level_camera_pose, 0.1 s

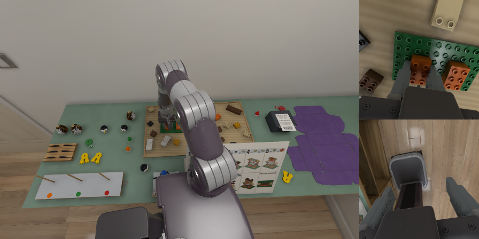R 388 629 -176, 0 100 0, 16 0 -99, 94. L -69 834 503, 0 100 1, 100 0 4, 31. Base. Head 81 57. Camera 867, 0 84 55, 100 0 0
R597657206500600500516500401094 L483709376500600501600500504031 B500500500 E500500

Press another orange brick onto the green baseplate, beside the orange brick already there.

L483709376500600501600500504021 E499500
